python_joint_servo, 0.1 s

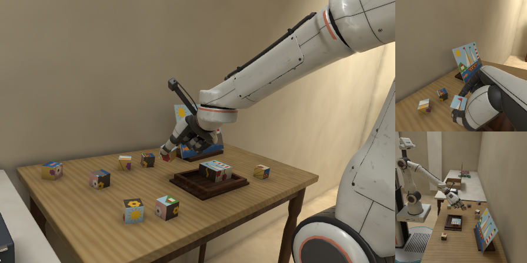R joints 6 -16 139 -90 22 141, 591 -97 114, 62 18 -76, 40 -91 11, 18, tips 21 40 176, 22 95 178, 9 64 89, -15 61 80, -31 60 72. Torso joints 335. Base. Camera -23 416 349, 69 -70 -21, -69 -71 11
arm.servo_j([0.104, -0.282, 2.429, -1.573, 0.380, 2.459])
arm.gripper.move(0.018)
arm.move_thumb(0.021, 0.040, 0.176)
arm.move_index(0.022, 0.095, 0.178)
arm.move_middle(0.009, 0.064, 0.089)
arm.move_ring(-0.015, 0.061, 0.080)
arm.move_little(-0.031, 0.060, 0.072)
torso.move(0.335)
base.move(0.000, 0.000, 0.000)

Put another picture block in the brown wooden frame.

arm.servo_j([0.233, -0.298, 2.441, -1.545, 0.153, 2.402])
arm.gripper.move(0.003)
arm.move_thumb(0.023, 0.060, 0.171)
arm.move_index(0.025, 0.074, 0.172)
arm.move_ring(-0.015, 0.062, 0.079)
arm.move_little(-0.031, 0.060, 0.073)
